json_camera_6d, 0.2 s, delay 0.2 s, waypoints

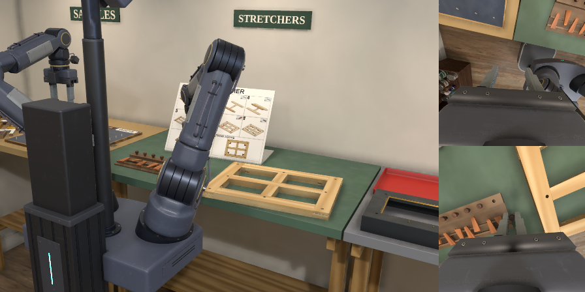R -63 32 1502, 9 91 41, 74 21 -64, 13. L -553 -152 1527, -2 96 30, 92 13 -36, 59. Base. Camera 560, 2 -95 -30
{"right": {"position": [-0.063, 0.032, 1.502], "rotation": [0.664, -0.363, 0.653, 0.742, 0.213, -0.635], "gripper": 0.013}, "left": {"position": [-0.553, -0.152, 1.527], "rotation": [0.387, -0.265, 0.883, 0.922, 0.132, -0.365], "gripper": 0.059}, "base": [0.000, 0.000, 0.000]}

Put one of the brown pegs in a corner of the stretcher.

{"right": {"position": [-0.039, 0.064, 1.400], "rotation": [0.912, -0.227, 0.340, 0.395, 0.277, -0.876], "gripper": 0.000}, "left": {"position": [-0.553, -0.152, 1.528], "rotation": [0.389, -0.263, 0.883, 0.921, 0.131, -0.367], "gripper": 0.059}, "base": [0.000, 0.000, 0.000]}
